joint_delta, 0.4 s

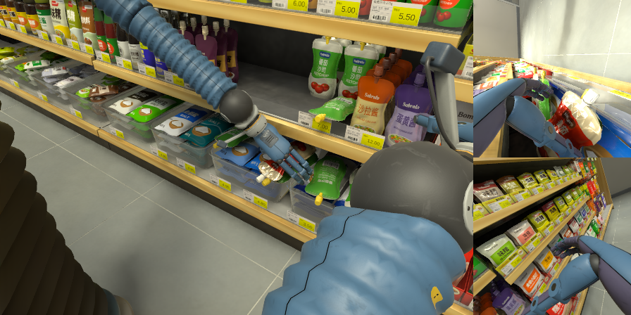R joints 30 25 -36 106 2 -32 111, 798 -17 657, 45 86 -26, 89 -46 0, 116, tips 15 -27 139, 23 111 142, 6 111 142, -11 111 137. L joints 42 55 -74 84 16 -13 -4, 699 439 278, 48 32 -81, -46 89 8, 116, tips 15 27 139, 23 -111 142, 6 -111 142, -11 -111 138. Torso joints 209. Camera 468 -317 866, 10 81 -58, 99 -13 -2

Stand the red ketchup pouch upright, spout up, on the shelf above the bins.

L499503500501500502500500t500500500i500500500m500500500r500500500
